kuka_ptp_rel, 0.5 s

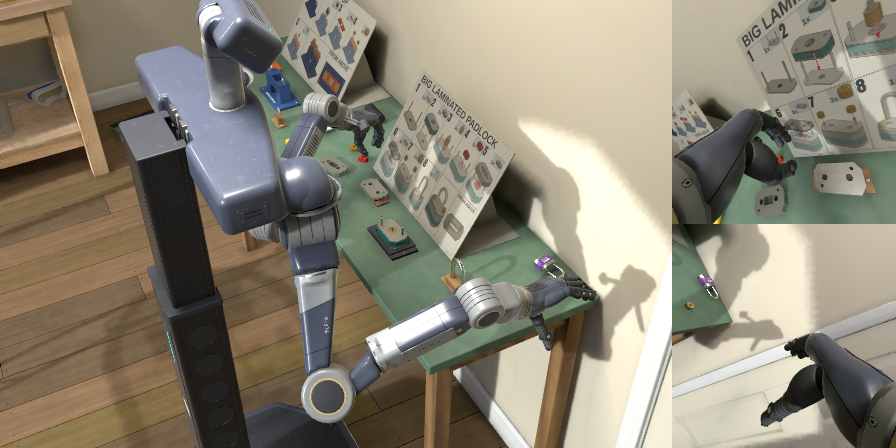R joints 101 43 -79 105 56 -45 -41, 496 -434 183, 50 -29 -82, 84 39 37, 96, tips 15 -12 123, 21 106 124, 4 106 125, -13 107 122, -28 104 102. L joints -37 16 66 112 -5 -73 -11, 477 338 114, 17 2 -99, -91 -39 -16, 28, tips 15 -25 124, 24 -69 125, 7 -69 126, -10 -40 66, -22 -39 60. Torso joints 660. Base. Camera -298 -1254 1346, 30 71 -64, 90 -42 -5

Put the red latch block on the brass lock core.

R: PTP_REL {A1 0.32, A2 -0.04, A3 -0.09, A4 0.08, A5 0.26, A6 0.02, A7 -0.26}
L: PTP_REL {A1 21.45, A2 16.19, A3 -4.92, A4 -18.47, A5 -11.57, A6 0.49, A7 -8.22}
L: GRIP(28.6)
